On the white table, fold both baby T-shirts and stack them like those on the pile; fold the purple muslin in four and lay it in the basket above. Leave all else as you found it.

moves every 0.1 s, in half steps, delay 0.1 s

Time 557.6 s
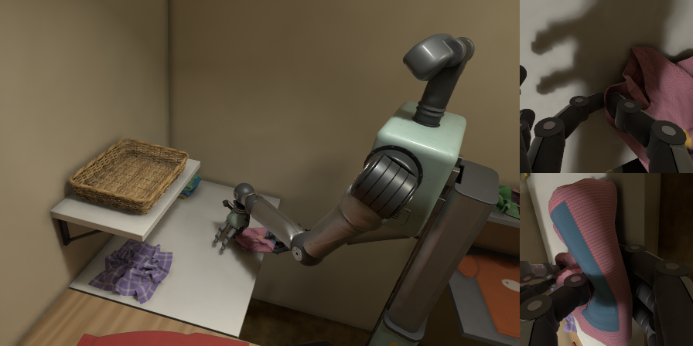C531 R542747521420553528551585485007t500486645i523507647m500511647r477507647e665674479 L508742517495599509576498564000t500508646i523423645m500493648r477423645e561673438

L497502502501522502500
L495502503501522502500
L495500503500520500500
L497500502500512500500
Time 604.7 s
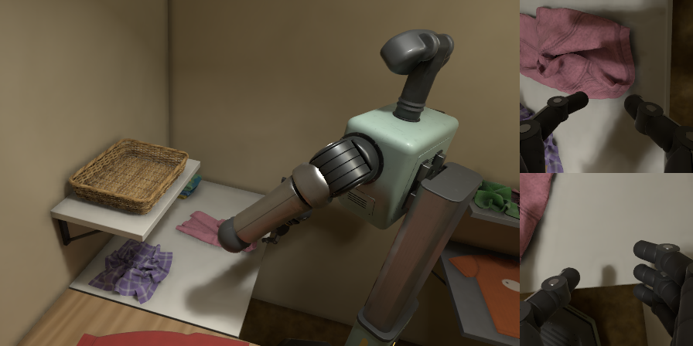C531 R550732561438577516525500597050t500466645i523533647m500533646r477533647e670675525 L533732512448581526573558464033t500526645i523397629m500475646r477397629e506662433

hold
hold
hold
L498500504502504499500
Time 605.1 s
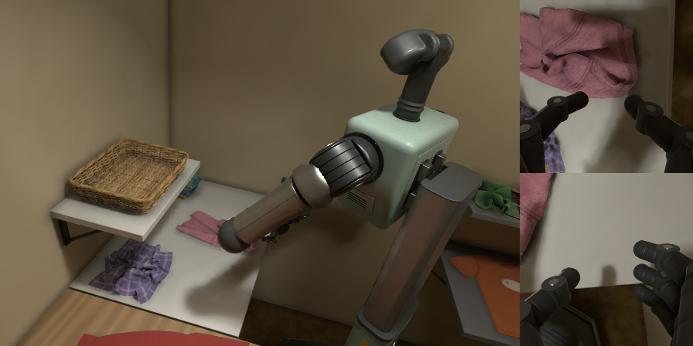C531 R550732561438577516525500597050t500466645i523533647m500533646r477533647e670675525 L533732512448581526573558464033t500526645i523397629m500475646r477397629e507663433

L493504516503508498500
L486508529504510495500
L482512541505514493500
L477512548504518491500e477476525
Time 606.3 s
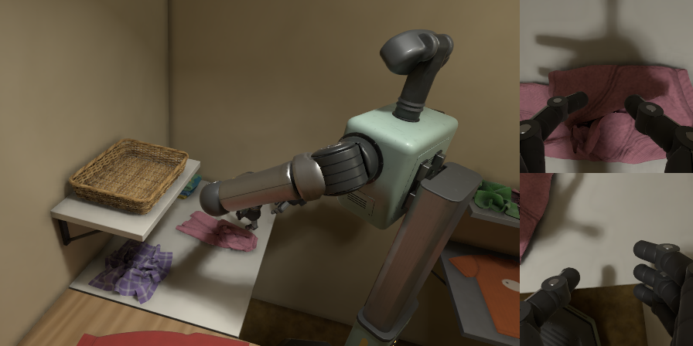C531 R550732561438577516525500597050t500466645i523533647m500533646r477533647e671675525 L515736534484592534571535439033t500526645i523397629m500475646r477397629e492643446

L454470492482500476500e476446523
L458466487483498478500e481450520
L464462486484498479500e485454518
L471464486486496483500e488460516
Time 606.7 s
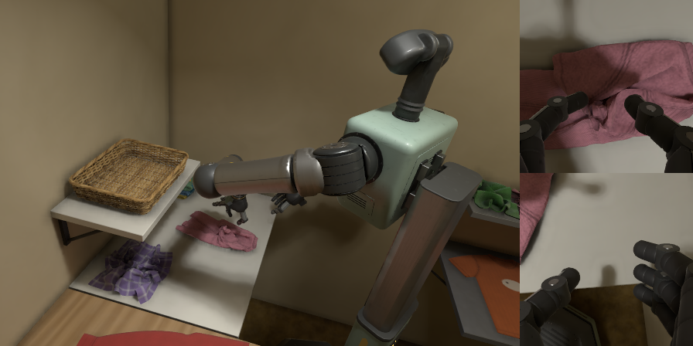C531 R550732561438577516525500597050t500466645i523533647m500533646r477533647e671675525 L506731532500597522575515435033t500526645i523397629m500475646r477397629e486631450

L480470489490496487500e491470512
L485476490492496491500
L492486493
hold
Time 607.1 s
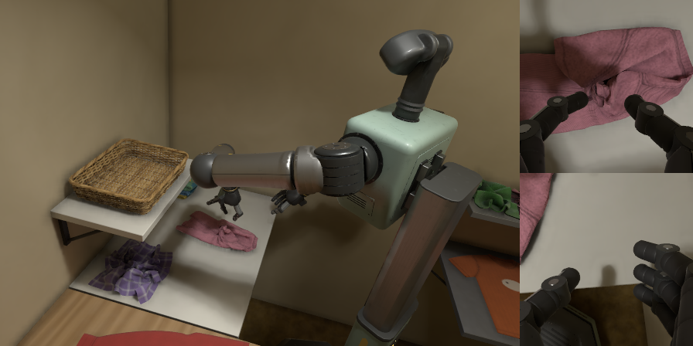C531 R550732561438577516525500597050t500466645i523533647m500533646r477533647e671675525 L501725530509598516577503437033t500526645i523397629m500475646r477397629e484624452

hold
L501502497500498500500
L500516496499492498500
L498532497499486498500
L496540498500484500500
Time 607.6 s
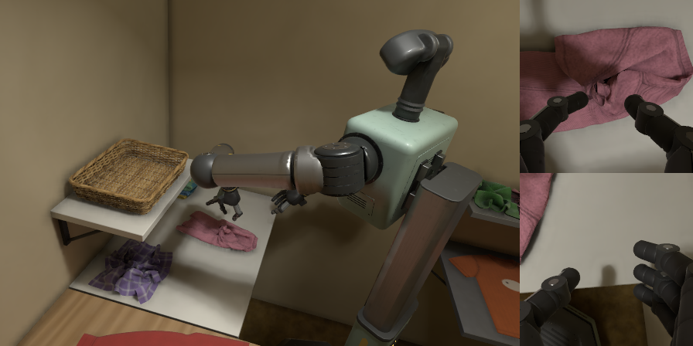C531 R550732561438577516525500597050t500466645i523533647m500533646r477533647e671675525 L501726530509598515579502439033t500526645i523397629m500475646r477397629e484625452

L494540497501486502500
L495538496500492500500
L499536498500496500500
L501538497
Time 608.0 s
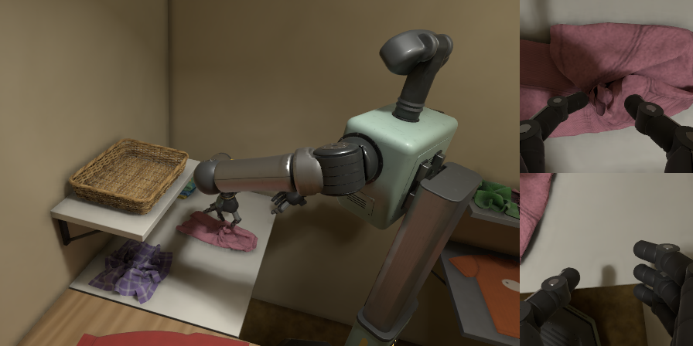C531 R550732561438577516525500597050t500466645i523533647m500533646r477533647e671675525 L499735529508598516584502446033t500526645i523397629m500475646r477397629e487630453

L501534497
L501522497
hold
hold
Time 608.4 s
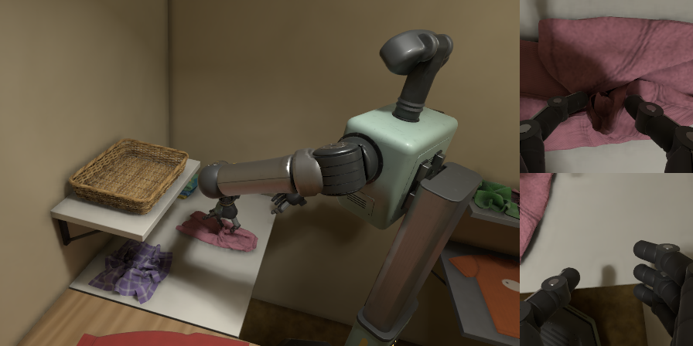C531 R550732561438577516525500597050t500466645i523533647m500533646r477533647e671675525 L499742529507599515585502447033t500526645i523397629m500475646r477397629e489634454

hold
Lt500499500m500501500
Lt500496500m500504500
hold
Lt500496500m500504500
Lt500496500m500504500
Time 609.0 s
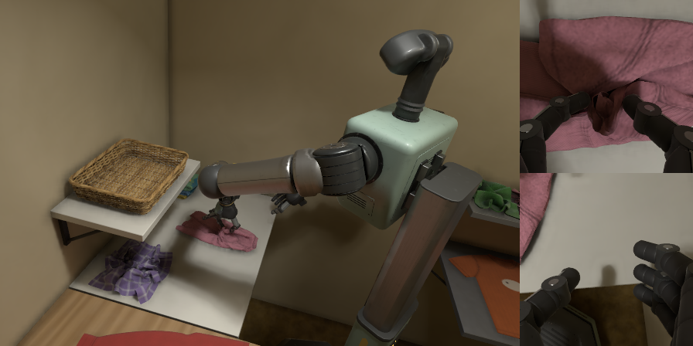C531 R550732561438577516525500597050t500466645i523533647m500533646r477533647e671675525 L499742529507599516585502447028t500524645i523397629m500478646r477397629e489634454

Lt500496500m500504500
Lt500496500m500504500
Lt500496500m500504500
Lt500496500m500504500
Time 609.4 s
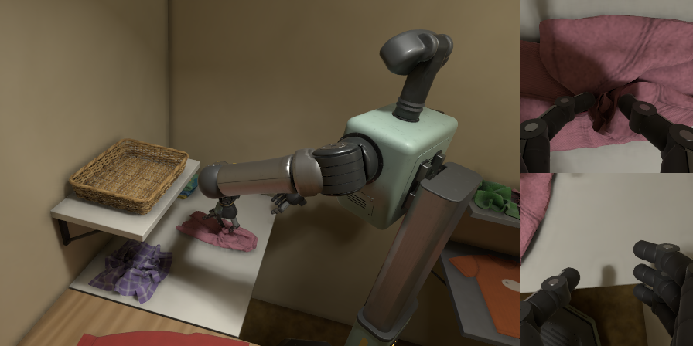C531 R550732561438577516525500597050t500466645i523533647m500533646r477533647e671675525 L499742529507599516585502447019t500520645i523397629m500482646r477397629e489634454

Lt500496500m500504500
Lt500496500m500505500
Lt500496500m500505500
Lt500496500m500505500
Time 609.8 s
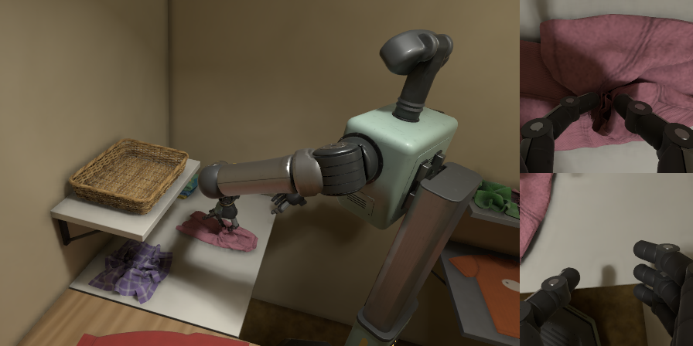C531 R550732561438577516525500597050t500466645i523533647m500533646r477533647e671675525 L499742529507599516585502447011t500515645i523397629m500487646r477397629e489634454

Lt500496500m500505500
Lt500496500m500505500
Lt500496500m500505500
Lt500496500m500506499
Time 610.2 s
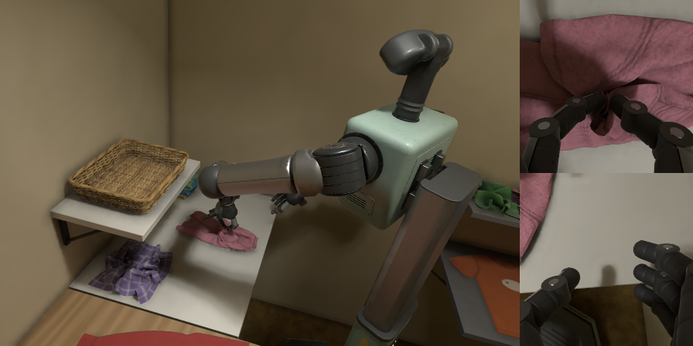C531 R550732561438577516525500597050t500466645i523533647m500533646r477533647e671675525 L499742529507599516585502447002t500512645i523397629m500492647r477397629e489634454

Lt500495500m500507499
Lt500494500m500508499
Lt500494497m500510495
Lt500482491i500503502m500528484r500504503
Lt500472483i500506505m500541471r500506505
Lt500468481i500506505m500545466r500506505
Lt500469481i500506505r500506505
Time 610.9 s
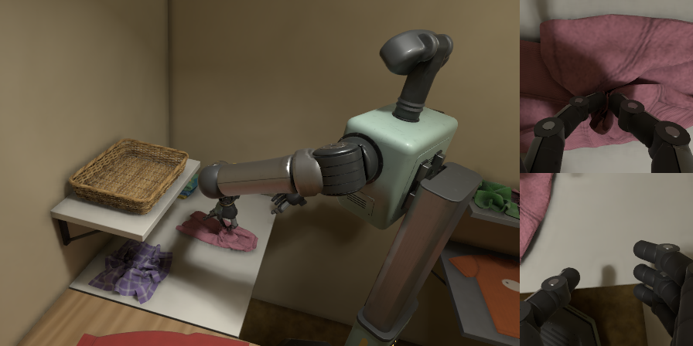C531 R550732561438577516525500597050t500466645i523533647m500533646r477533647e671675525 L499742529507599516585502447000t500510646i523401632m500493648r477402633e489634454

Li500506505r500506505
Li500507505r500507505
Li500507505r500507505
Li500504503
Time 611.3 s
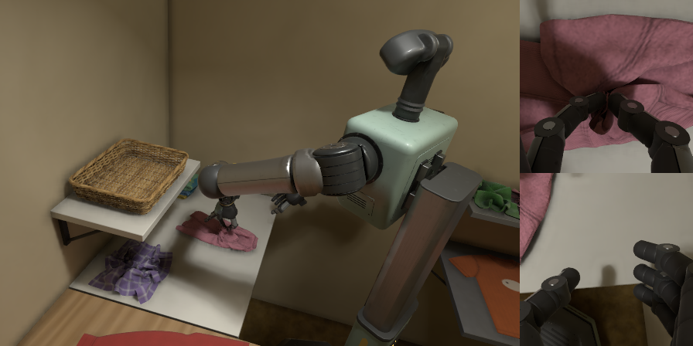C531 R550732561438577516525500597050t500466645i523533647m500533646r477533647e671675525 L499742529507599516585502447000t500510646i523409638m500493648r477409638e489634454

Li500504502r500504503
Li500501501r500502501
Lr500500499
Li500502501
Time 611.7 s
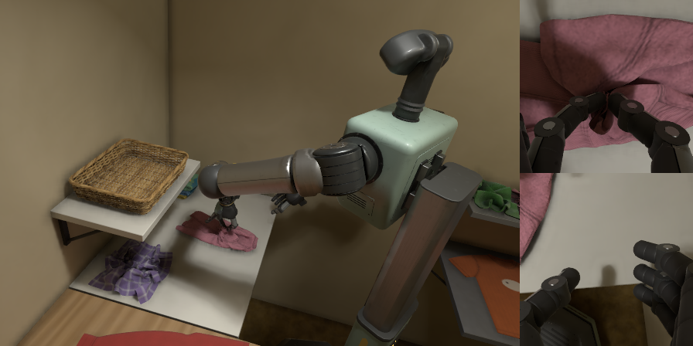C531 R550732561438577516525500597050t500466645i523533647m500533646r477533647e671675525 L499742529507599516585502447000t500510646i523412641m500493648r477414642e489634454

Li500501500
hold
Li500502501
Li500505502
Li500505503
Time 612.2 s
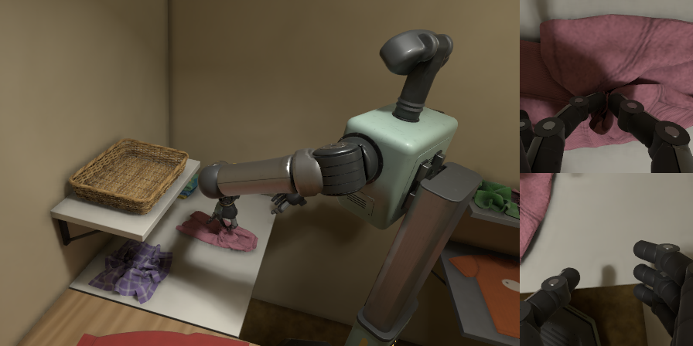C531 R550732561438577516525500597050t500466645i523533647m500533646r477533647e671675525 L499742529507599516585502447000t500510646i523414641m500493648r477417643e489634454

Li500504502
Li500504502
Li500502501
Li500502501
L502496496
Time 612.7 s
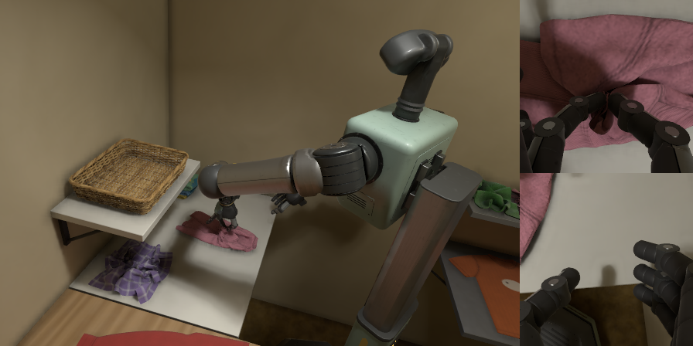C531 R550732561438577516525500597050t500466645i523533647m500533646r477533647e671675525 L499742529507599516585502447000t500510646i523420645m500493648r477417643e489634454

L504486495500504500500e495486503
L505476493499510503500
L507468492498512504500
L507468489497512502500
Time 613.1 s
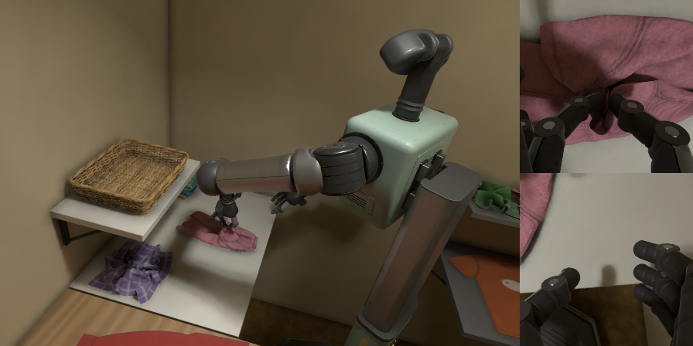C531 R550732561438577516525500597050t500466645i523533647m500533646r477533647e671675525 L500739528507599515582503443000t500510646i523421645m500493648r477417643e488631454

L507466492498510501500
L508470491498510501500
L509472483497514502500
L510474478498518504500
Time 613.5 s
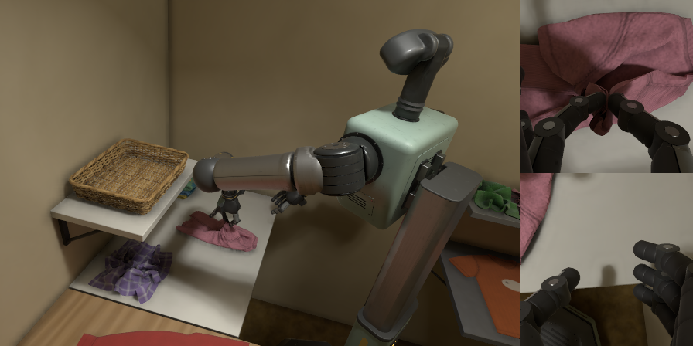C531 R550732561438577516525500597050t500466645i523533647m500533646r477533647e671675525 L501733527507599513577503437000t500510646i523421645m500493648r477417643e486628453

L510476473498520504500
L510476473498520501500
L510474473498520501500
L513474474497520502500
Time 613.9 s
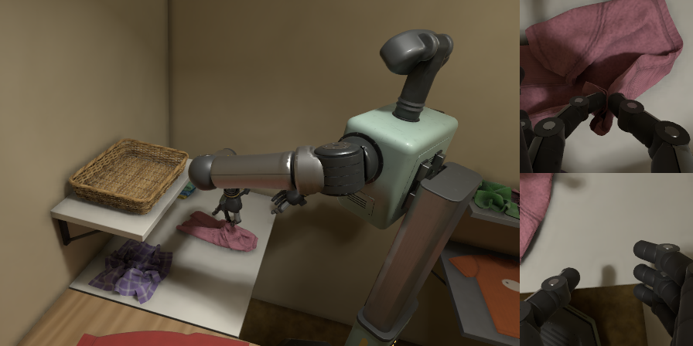C531 R550732561438577516525500597050t500466645i523533647m500533646r477533647e671675525 L503728521507599510567503426000t500510646i523421645m500493648r477417643e483625450

L511476475498520504500
L509476476498520504500
L507484484498512501500
L504494491
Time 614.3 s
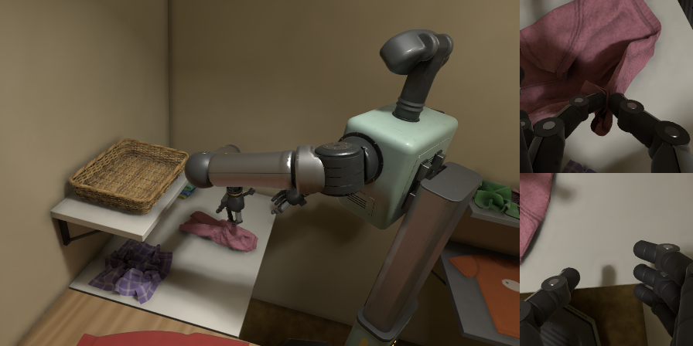C531 R550732561438577516525500597050t500466645i523533647m500533646r477533647e671675525 L505723516506600508556503417000t500510646i523421645m500493648r477417643e481621447

hold
hold
hold
hold
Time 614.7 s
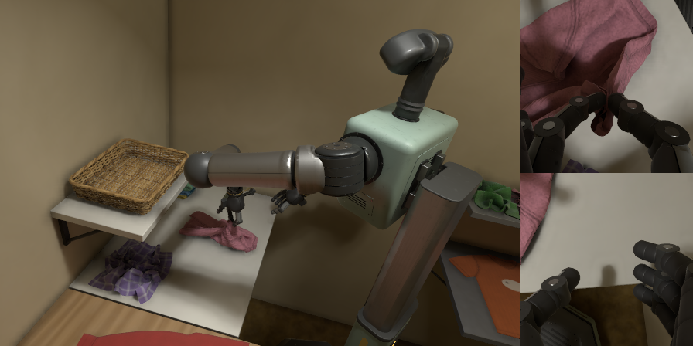C531 R550732561438577516525500597050t500466645i523533647m500533646r477533647e671675525 L505723516506600507555503417000t500510646i523421645m500493648r477417643e481621447

L502498499
hold
L502498499
Rt500498500i500502500m500501500r500502501
Rt500490503i500515502m500509503r500515502
Rt500476504i500538500m500523504r500542498
Rt500466501i500555490m500534501r500556489
Rt500468498i500552482m500531497r500552481
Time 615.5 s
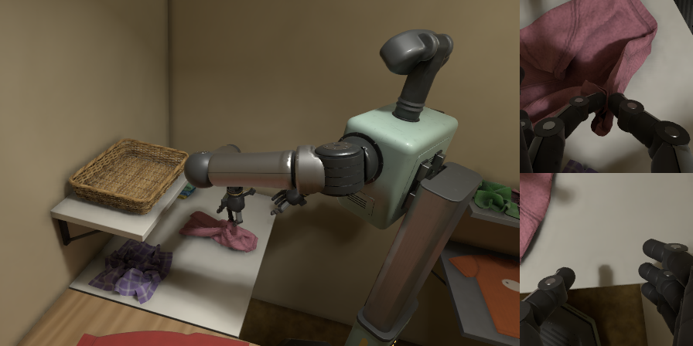C531 R550732561438577516525500597068t500457648i523548649m500543649r477549649e671675525 L506723516506600507556503417000t500510646i523421645m500493648r477417643e481621447

Rt500478496i500534483r500526487
Rt500489497r500513491
Rt500494498i500506495r500507494
Rt500497499
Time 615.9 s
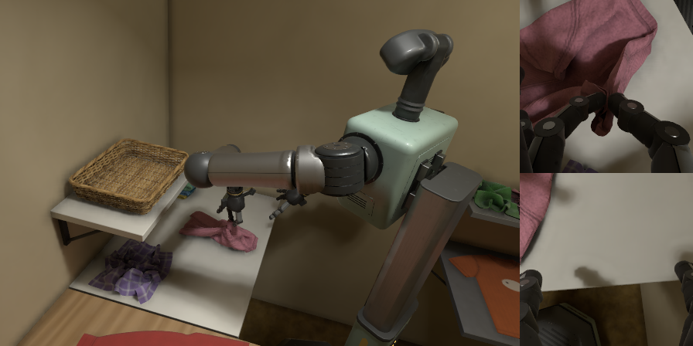C531 R550732561438577516525500597126t500427646i523600631m500572647r477597633e671675525 L506723516506600507556503417000t500510646i523421645m500493648r477417643e481621447

R498498497t500501499m500497500 L499500494501504502500e498494501
R490496490498502497500t500506500m500494500 L497504483505514501500e493494483
R483494482496502493500t500509500m500491500 L495506475508522502500e489496469
R480492477496504493500t500510500m500490500 L493508472511524503500
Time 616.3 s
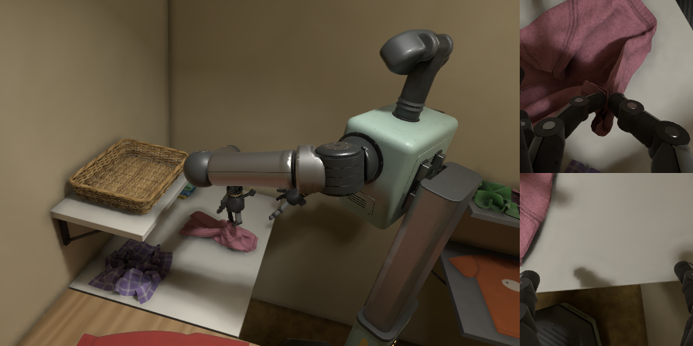C531 R549732561439577516526501597125t500428645i523602630m500570647r477602629e669675525 L505723515506599509552504415000t500510646i523421645m500493648r477417643e480620445

R480492477496504493500t500510500m500490500 L491508473512524505500
R481492479496504493500t500508499m500489499e470506501 L493508472510524506500
R483492482496504493500t500506499m500489499 L494508473509524504500
R483494482496504493500t500506499m500489500 L494508473511524503500
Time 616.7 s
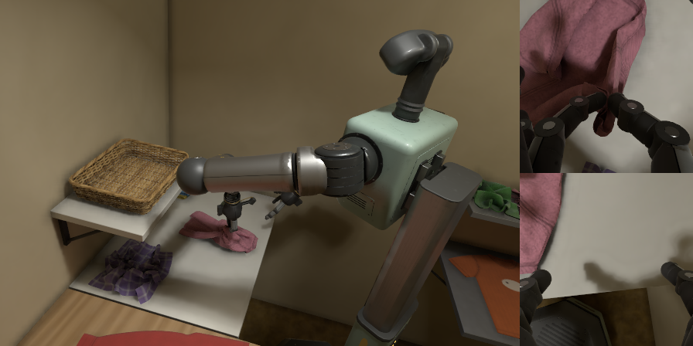C531 R545730556443581515528502596100t500439646i523602630m500557647r477603629e664677524 L503725509505599515535513407000t500510646i523421645m500493648r477417643e478620436

R482494480496502493500t500507500m500489501 L494508473511524503500
R481492479497502495500t500508500m500489501 L493508472509522504500
R478494478496504493500t500509500m500488500 L494512473509522504500
R473498474495504491500t500509500m500489500 L492518474512524505500
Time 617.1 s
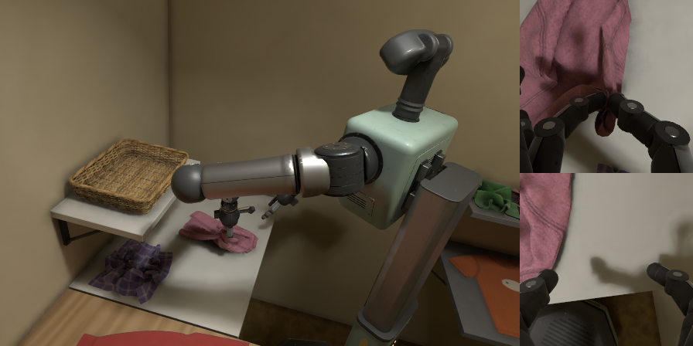C531 R540729552447584514531504595080t500446645i523602630m500544647r477603629e657679522 L502727504506598522518520404000t500510646i523421645m500493648r477417643e476619427

R469500470494504490500t500509500m500489500 L492522474512526505500
R467502466494506490500t500509500m500489500 L493524472510524506500
R465502467496506489500t500509500m500495500 L492522474510524506500
R466500469496506489500t500509500m500494500 L492522474512524505500e502500471
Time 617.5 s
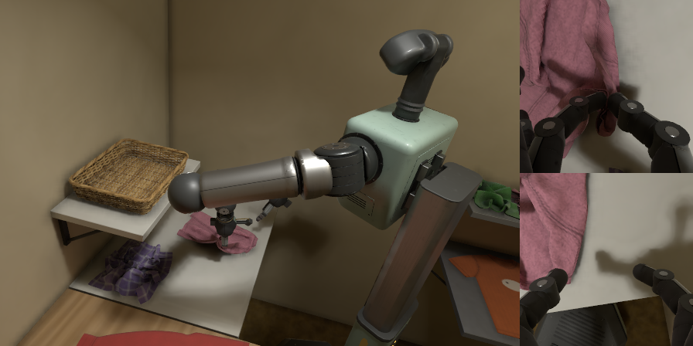C531 R534730546454588512535505594058t500455645i523602630m500531647r477603629e647680520 L500732498506596528500528404000t500510645i523421645m500493648r477417643e477620418

R468500468495504491500t500510500 L494524473512524505500
R467500466495504491500t500511500 L495524475512524505500
R472500472495504491500t500505500m500498500 L497520479510520506500
R487498485t500504499i500499500m500492498r500498502 L498508489
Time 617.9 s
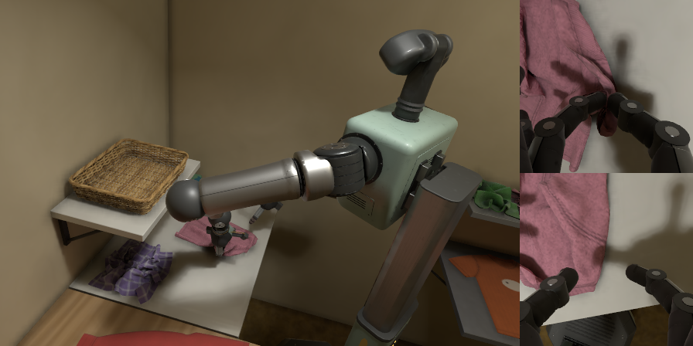C531 R526730539462592510539506592042t500466645i523602630m500526647r477603629e636680518 L498737493509593535481536408000t500510645i523421645m500493648r477417644e477621412

Rt500502500i500500499m500500499r500500501 L500500496501504502500
R505498501500500500500t500505500i500501499m500501500
Rt500506499i500500501m500496499r500499501
Rt500501500i500501500m500502501r500499500 L503498501
